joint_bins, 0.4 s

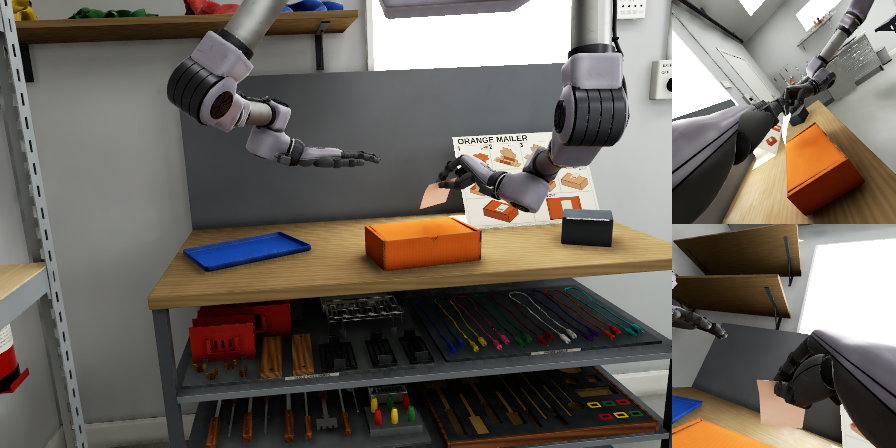R joints -24 -3 96 116 -49 -103, 346 -12 993, 52 73 -45, 53 13 84, 0, tips 15 42 123, 21 51 125, 5 55 125, -12 43 56, -28 40 51. L joints -26 37 114 97 -58 -81, 290 220 992, 15 -44 -88, -27 84 -47, 29, tips 56 -104 74, 30 -143 97, 5 -153 101, -20 -145 97, -44 -122 85. Torso joints 666. Base. Camera -987 103 1214, 97 11 -23, 10 -99 -4

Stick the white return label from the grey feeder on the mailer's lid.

136 117 99 131 118 104 0 128 128 128 128 128 128 128 128 128 128 128 128 128 128 128 133 106 126 103 121 136 78 128 128 128 128 128 128 128 128 128 128 128 128 128 128 128 128 128 128 128
